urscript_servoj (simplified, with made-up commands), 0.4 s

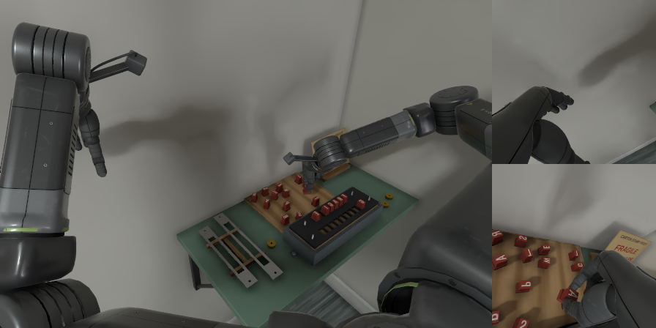R joints 81 48 -106 103 39 -76 105, 505 -275 103, 0 -2 -100, 82 -57 1, 2, tips 15 35 124, 16 60 125, 6 44 69, -10 40 61, -21 40 55. L joints 75 39 -34 91 51 -104 27, 556 288 413, 0 0 -100, -100 0 0, 96, tips 15 12 123, 21 -106 124, 4 -106 125, -13 -107 122, -28 -104 102. Torso joints 351. Base. Camera 18 349 704, 66 -51 -56, -61 -79 0
right: servoj([1.4165, 0.8371, -1.8518, 1.7977, 0.6791, -1.3230, 1.8315])
right: rq_move(250)
right: set_thumb([0.015, 0.035, 0.124])
right: set_index([0.016, 0.060, 0.125])
right: set_middle([0.006, 0.044, 0.069])
right: set_ring([-0.010, 0.040, 0.061])
right: set_little([-0.021, 0.040, 0.055])
left: servoj([1.3072, 0.6889, -0.5856, 1.5891, 0.8939, -1.8080, 0.4690])
left: rq_move(0)
left: set_thumb([0.015, 0.012, 0.123])
left: set_index([0.021, -0.106, 0.124])
left: set_middle([0.004, -0.106, 0.125])
left: set_ring([-0.013, -0.107, 0.122])
left: set_little([-0.028, -0.104, 0.102])
set_torso([0.351])
set_base([0.000, 0.000, 0.0000])

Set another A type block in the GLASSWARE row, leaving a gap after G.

right: servoj([1.5445, 1.1868, -1.9835, 2.0303, 0.6152, -0.7933, 1.1728])
right: rq_move(255)
right: set_thumb([0.016, 0.048, 0.120])
right: set_index([0.018, 0.047, 0.120])
right: set_middle([0.006, 0.044, 0.065])
right: set_ring([-0.010, 0.041, 0.057])
right: set_little([-0.021, 0.040, 0.052])
left: servoj([1.3068, 0.6882, -0.5865, 1.5867, 0.8926, -1.8062, 0.4679])
set_base([0.000, 0.000, 0.0001])
